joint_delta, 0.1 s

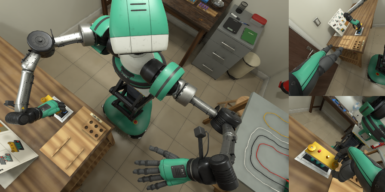R joints 108 25 -117 66 -51 107 32, 484 -178 953, 0 1 -100, -100 -7 0, 36, tips 13 22 123, 22 74 125, 4 72 125, -13 71 121, -28 73 109. L joints 51 96 -6 101 124 -99 -12, 342 387 1223, -17 -9 -98, -79 61 8, 49, tips 69 -87 87, 34 -146 93, 6 -157 98, -23 -147 95, -49 -123 82. Torso joints 260. Base. Camera 439 268 1798, -39 -15 -91, -62 77 14

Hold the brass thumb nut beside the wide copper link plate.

R500500500500500500500498t501500501i499497500m500499501r500501500l500501500 L500500499500500500500501t500499500m499500500r500499498l501499501 B500500500
